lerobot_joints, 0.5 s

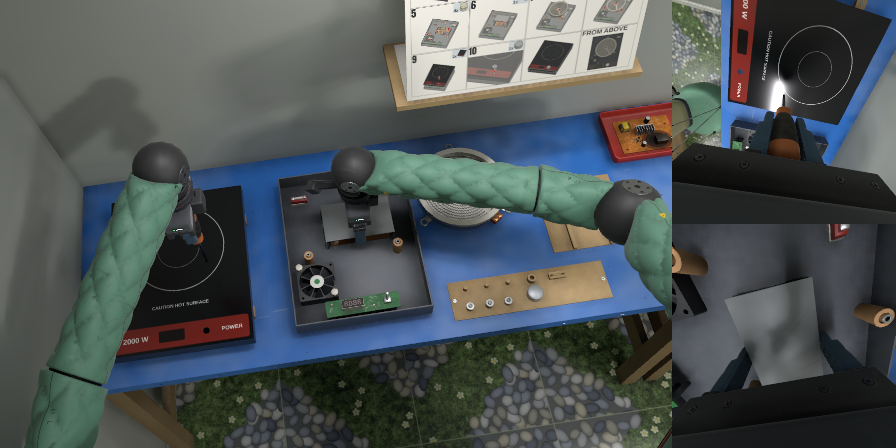R joints 63 9 -79 76 -118 89 -18, 810 144 37, 0 -1 -100, 99 -13 0, 88. L joints 60 62 -56 100 77 -99 116, 772 469 246, 0 0 -100, 99 -12 0, 29. Torso joints 768. Base. Camera 105 317 1415, 46 -8 -89, -26 -96 -5
{"right_j1.pos": 62.8, "right_j2.pos": 9.4, "right_j3.pos": -79.0, "right_j4.pos": 76.2, "right_j5.pos": -118.2, "right_j6.pos": 89.0, "right_j7.pos": -18.3, "right_grip.pos": 80, "left_j1.pos": 60.2, "left_j2.pos": 61.7, "left_j3.pos": -56.4, "left_j4.pos": 100.0, "left_j5.pos": 77.2, "left_j6.pos": -98.7, "left_j7.pos": 116.1, "left_grip.pos": 26, "t1.pos": 768.2, "forward.pos": 0.0, "left.pos": 0.0, "turn_left.pos": 0.0}

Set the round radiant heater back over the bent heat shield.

{"right_j1.pos": 63.9, "right_j2.pos": 9.8, "right_j3.pos": -78.5, "right_j4.pos": 77.8, "right_j5.pos": -117.1, "right_j6.pos": 90.6, "right_j7.pos": -18.1, "right_grip.pos": 97, "left_j1.pos": 60.2, "left_j2.pos": 61.7, "left_j3.pos": -56.4, "left_j4.pos": 100.1, "left_j5.pos": 77.2, "left_j6.pos": -98.7, "left_j7.pos": 116.1, "left_grip.pos": 0, "t1.pos": 768.3, "forward.pos": 0.0, "left.pos": 0.0, "turn_left.pos": 0.0}
